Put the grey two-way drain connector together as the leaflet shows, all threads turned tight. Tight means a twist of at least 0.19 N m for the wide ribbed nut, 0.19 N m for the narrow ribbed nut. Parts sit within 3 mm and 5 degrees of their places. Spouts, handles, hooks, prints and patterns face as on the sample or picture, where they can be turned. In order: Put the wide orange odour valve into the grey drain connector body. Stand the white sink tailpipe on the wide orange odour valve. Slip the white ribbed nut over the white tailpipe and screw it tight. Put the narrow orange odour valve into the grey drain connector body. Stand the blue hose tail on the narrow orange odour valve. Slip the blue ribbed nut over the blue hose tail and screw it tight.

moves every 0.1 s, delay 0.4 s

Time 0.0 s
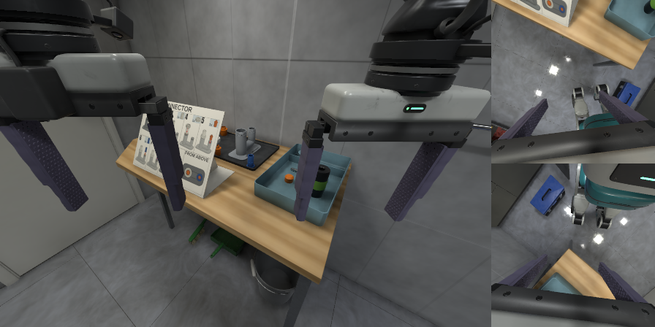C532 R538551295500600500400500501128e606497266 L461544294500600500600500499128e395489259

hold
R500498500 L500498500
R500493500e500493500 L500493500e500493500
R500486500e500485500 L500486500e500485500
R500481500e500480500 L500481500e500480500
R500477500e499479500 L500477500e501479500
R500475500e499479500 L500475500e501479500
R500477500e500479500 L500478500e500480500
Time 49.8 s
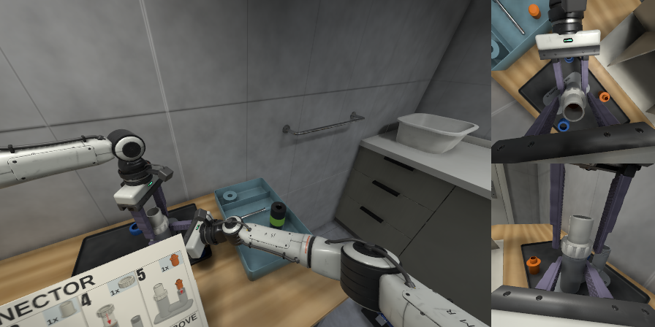C532 R431623339406531517517500598051e554580289 L435610339500600500509500400070e389532280

L500500500500450500500e501496500
L500501499499450500500
L501500500500450500500
L500500500500449500500e500495499
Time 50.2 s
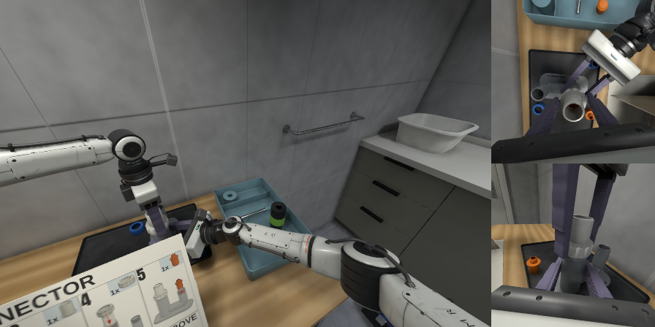C532 R431624339406531516517500598051e554580288 L435610339500600500576500435070e389532280

L500500500500449500500
L500499500500450500500
L500500500500450500500
L499500500500449500500e501495500
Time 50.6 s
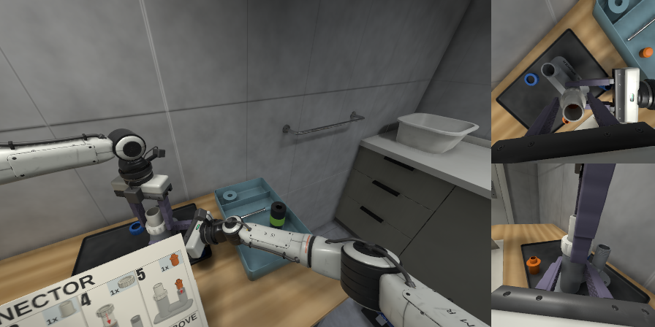C532 R431623339406531517517500598051e554580288 L435610339500600500600500507070e389530280

L500500500500449500500
L500500500500450500500
L500500500500450500500
L500500500500461500500e501496500
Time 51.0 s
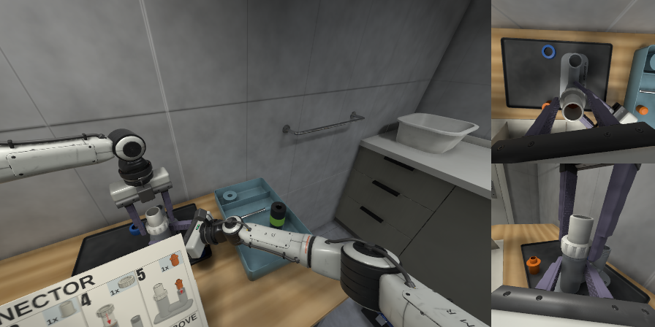C532 R431623339406531517517500598051e554580288 L435610339500600500566500575070e389529280

L500500500500482500500
hold
L500500500500500500500
hold
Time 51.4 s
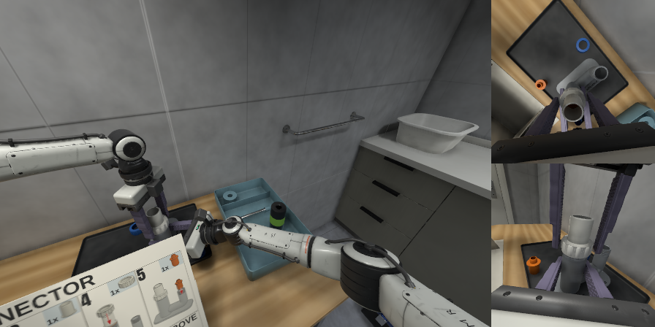C532 R431623339406531517518500598051e554580288 L435610339500600500497500600070e390528280

L500500500500500500483
hold
hold
hold
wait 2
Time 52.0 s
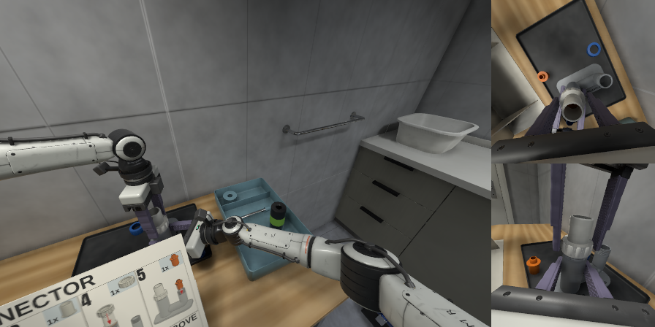C532 R431623339406531517517500598051e554580288 L435610339500600500488500599070e390528280

L500500500500512500500
L500500500500532500504
L500501500500546500500
L500501501500550499500e499501499
L500501501500550499500
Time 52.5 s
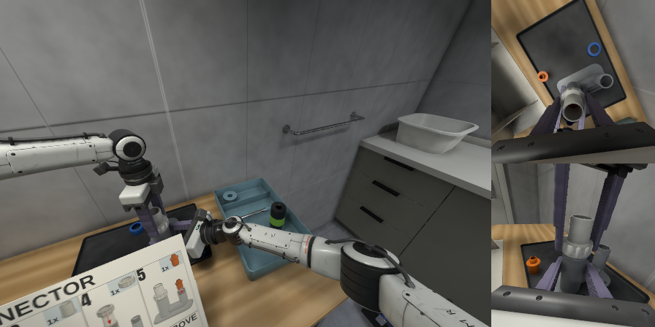C532 R431623339406531517518500598051e554580288 L435610338500600500496500600060e390528280

L500501501501550500500
L500501501501551500500
L500501501500551499500e499501499
L500501501500551499500
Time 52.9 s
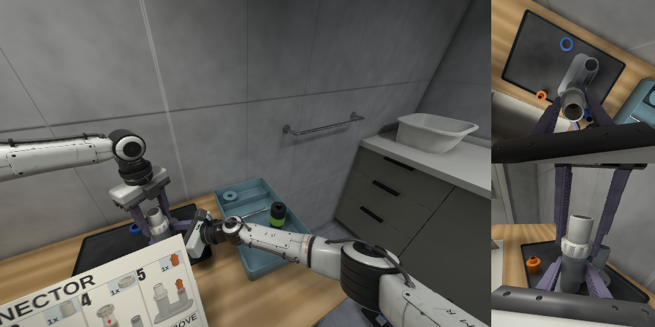C532 R431623339406531517518500598051e553580289 L435610339500600499564500577060e389529280

L500501501501550499500
L500500501501550499500
L500501501500551499500e499501499
L500501501500551499500
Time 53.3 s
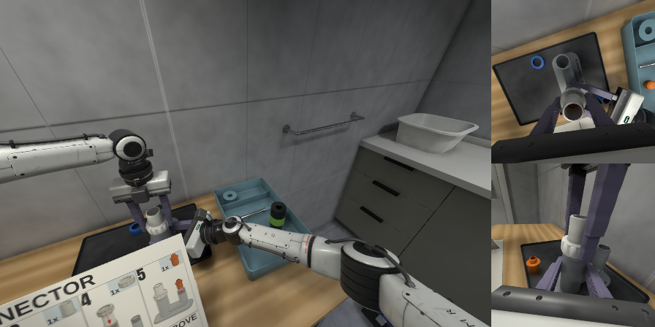C532 R431623339406531517518500598051e553580289 L435610338500600499600500510060e389530281

L500501501500550499500
L500501500500550499500
L500501500500551499500e499500499
L500501500500551499500
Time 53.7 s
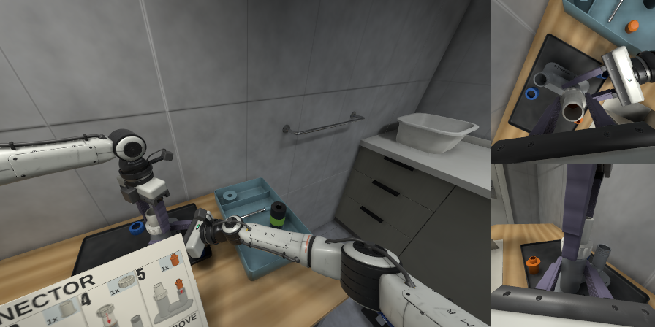C532 R431623339406531517518500598051e554580289 L435610339499600500578500437060e389531280

L500501500500551499500
L500501500499551499500
L500501500499550500500e501501501
L500500501500550500500
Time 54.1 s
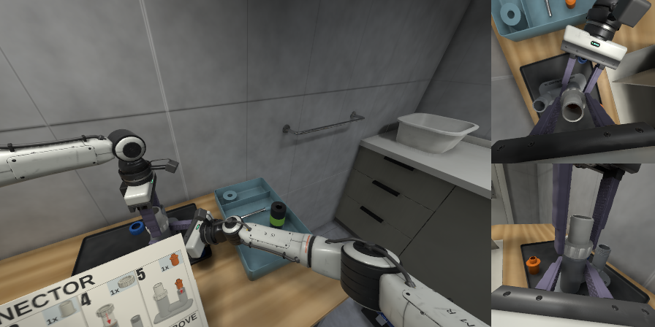C532 R431623339406531517518500598051e554580289 L435610339500600500512500401060e388532280

L500500501500551500500
L500500500500551500500e501500501
L500500500500550500500
L500500501500550500500
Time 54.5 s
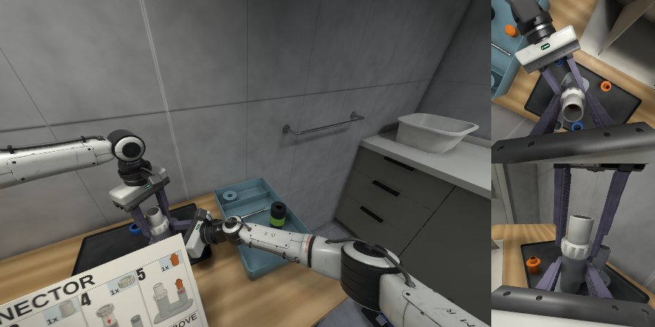C532 R431623339406531517518500598051e554580289 L435611338500600500439500421060e388534280

L500500501500551500500
L500500501500539500500e500500500
L500500500500518500500
L500500500500505500500
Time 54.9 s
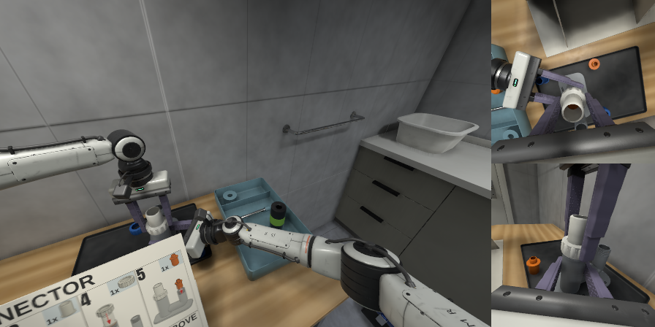C532 R431623339406531517518500598051e554580289 L435611338500600500401500486060e388535280

hold
hold
L500500500500500500510
hold
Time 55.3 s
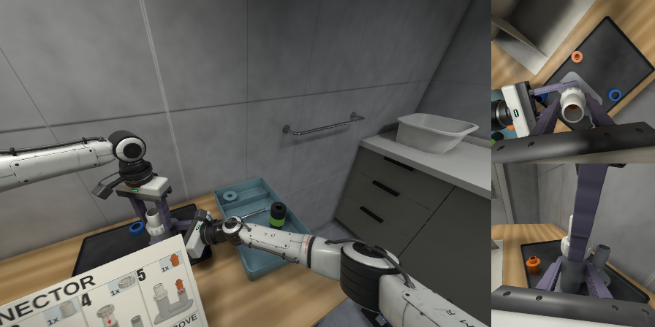C532 R431624339406531517518500598051e553580288 L435611338500600500402500522060e388535280

hold
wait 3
L500500500500488500500
L500500500500468500500
L500500500500454500500e500498500
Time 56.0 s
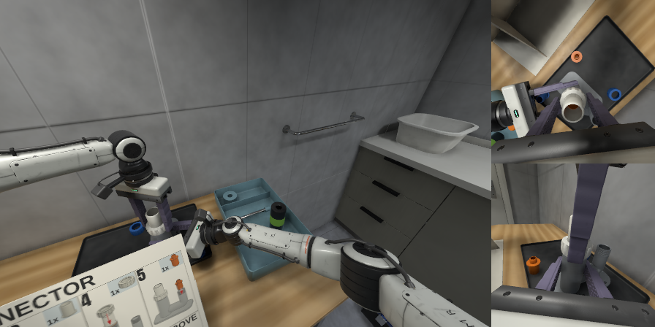C532 R431624339406531517518500598051e554580288 L435611338500600500402500522070e388535280

L500500500500450500500
L500500500500449500500e501495500
L500501500500449500500
L500500500500450501500
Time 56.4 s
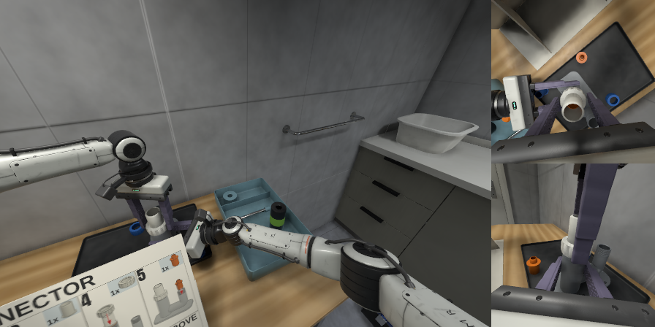C532 R431624339406531516517500598051e553580288 L435611339500600500401500490070e388535280

L500500500499450500500
L500500500500450500500e501498501
L500500500500449500500
L500500500500449500500
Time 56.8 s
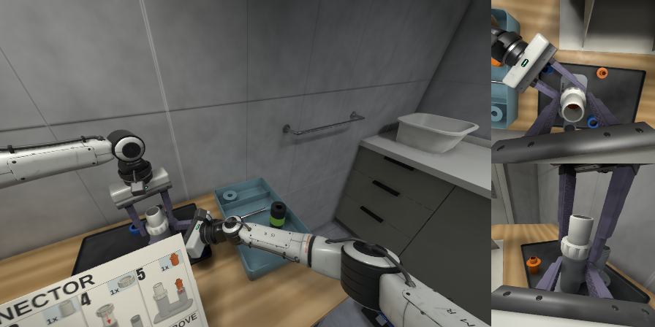C532 R431623339406531517517500598051e554580289 L435610339501600500436500423070e388533280

L500500500499450500500e501496500
L500500500499450500500
L501500500500449500500
L500500500500449501500
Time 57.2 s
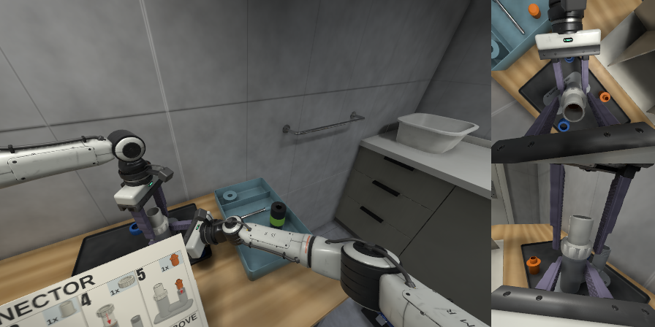C532 R431623339406531516517500598051e554580289 L435611339501600500509500400070e388534280

L500500500500450500500e501497501
L500500500500450500500
L500500500500449500500
L500500500500449500500e501496500
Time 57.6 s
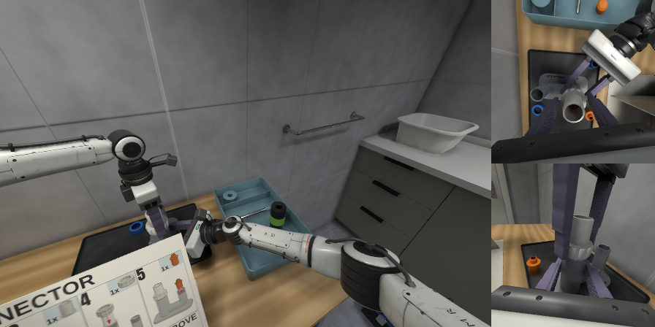C532 R431623339406531517517500598051e554580289 L435611339500600500576500435070e389532280

L500500500500450500500
L500500500499450500500
L500500500499450500500e501497500
L500500500500450500500
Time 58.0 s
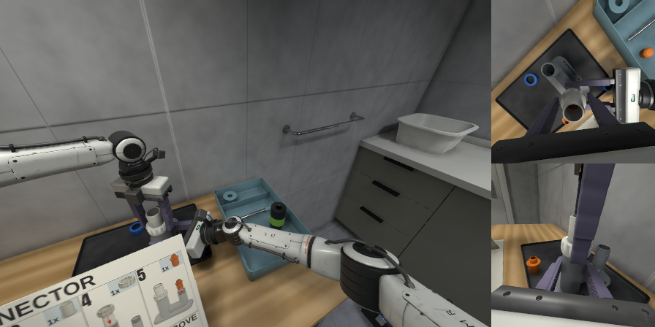C532 R431624339406531517517500598051e554580288 L435611339500600500600500507070e389531280

L500500500500449500500
L500500500500449500500e500496499
L500500500500450500500
L500500500500461500500
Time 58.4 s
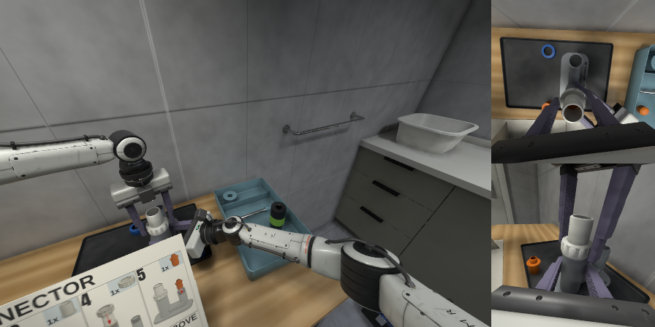C532 R431623339406531517518500598051e554580288 L435611339500600499567500575070e389530280

L500500500500481500500
L500500500
hold
hold
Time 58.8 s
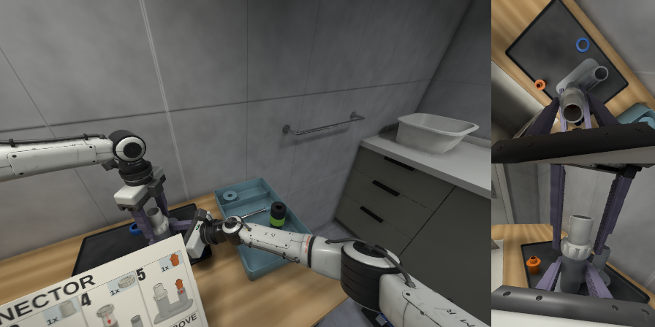C532 R431623339406531517518500598051e554580289 L435611339500600500498500600070e390529280

L500500500500500500483
hold
hold
hold
hold
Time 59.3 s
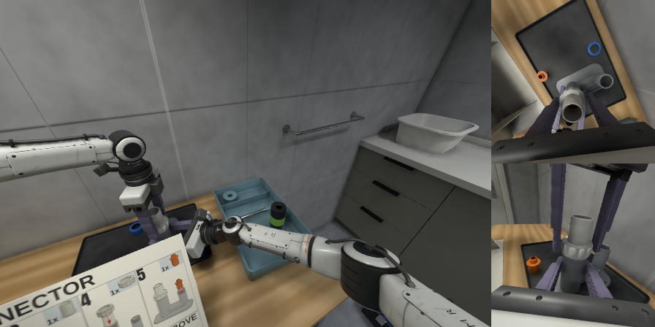C532 R431623339406531517517500598051e554580289 L435611339500600500488500599070e390529280

hold
L499500500500513500500
L499500500500535500500e500499500
L500500500500549500500
L500500501500553500500
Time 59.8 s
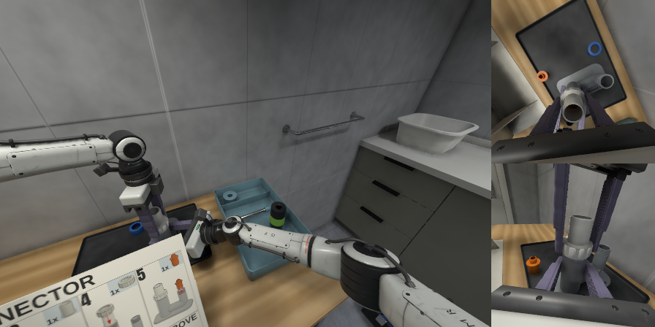C532 R431623339406531517518500598051e554580289 L435611338501600500488500599059e390529280

L500500501501553500500e499501499
L500500501501553500500
L500500501500553500500
L500500501500554499500
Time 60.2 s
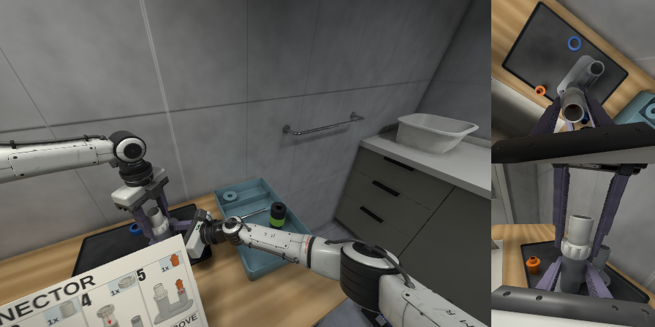C532 R431624339406531517518500598051e553580288 L435611338500600499551500586059e389530280

L500500501500554499500e499501499
L500500501501553499500
L500500501501553499500
L500500501500554499500e499503500
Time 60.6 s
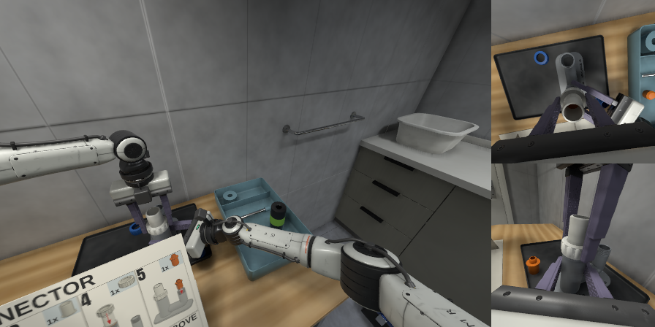C532 R431623339406531517518500598051e554580289 L435611338500600499598500521059e389531280

L501500501500554499500
L501500501500553499500
L501500500500553499500e499501499
L501500500500554499500
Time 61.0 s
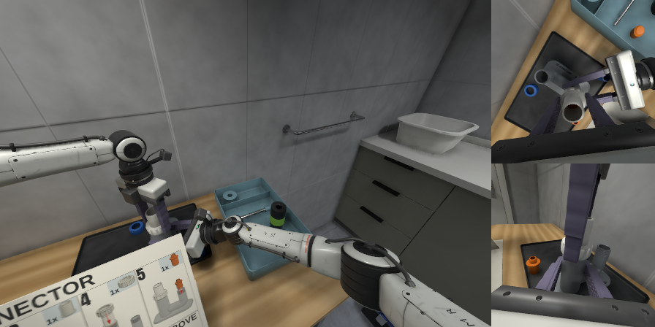C532 R431623339406531517518500598051e554580289 L435611338499600500582500443059e389532280

L501500500499554499500
L501500500499554499500e500501500
L500500500499554499500
L501500500499553500500
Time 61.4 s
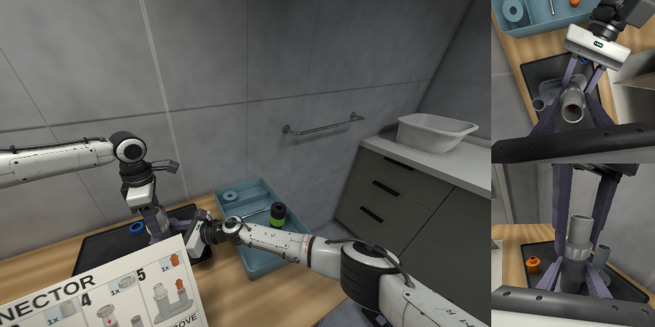C532 R431623339406531517518500598051e554580288 L435611339499600500514501401059e389533280

L500500500499553500500e501501501
L500500500500554500500
L500500500500541500500
L501500500500520500504
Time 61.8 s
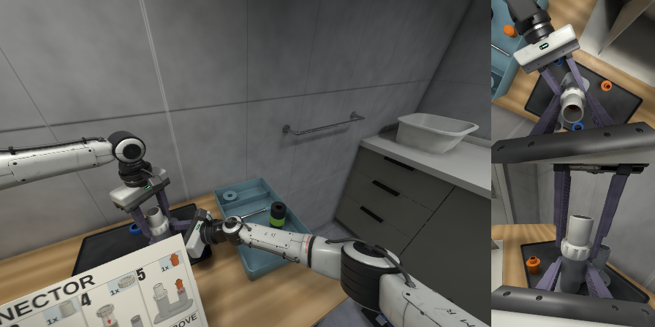C532 R431623339406531517518500598051e554580288 L435611339500600500438500422059e388534280

L501500499500507500500
hold
hold
hold
